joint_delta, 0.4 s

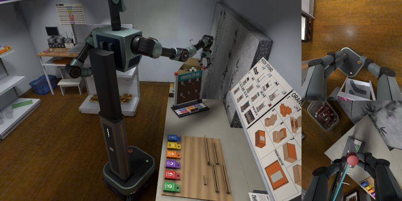R joints 61 15 42 7 -104 85, 665 -388 1181, 0 0 -100, -12 -99 0, 21, tips 0 -19 145, 12 18 147, -12 19 147. L joints -55 10 133 0 -98 -142, 53 293 972, -34 14 -93, 82 52 -22, 39, tips 0 29 146, 12 -28 146, -12 -28 147. Torso joints 943. Base. Camera -857 -1015 1878, 65 53 -55, 62 -79 -3

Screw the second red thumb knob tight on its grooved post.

R494501512502496546485t500516494i500487496m500487495 L499501500501501501501t500500500i500500500m500500500 B500500500
